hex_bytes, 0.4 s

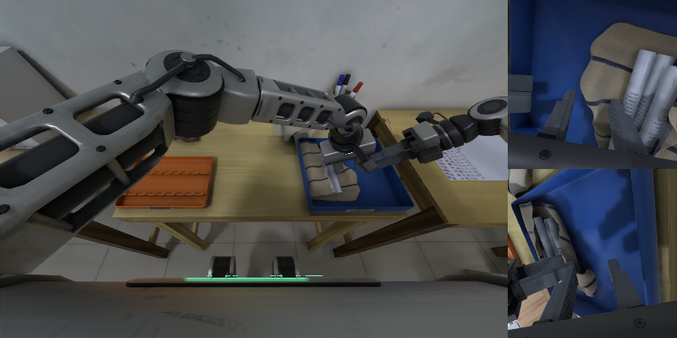R 355 386 287, -67 74 1, 74 67 0, 38. L 271 405 277, 44 90 0, -90 44 0, 40. Base. Head 0 56. Camera 444, 0 83 56, 100 0 0

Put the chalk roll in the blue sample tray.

800800800800800800A8A800800800800800800FFF800800800800800
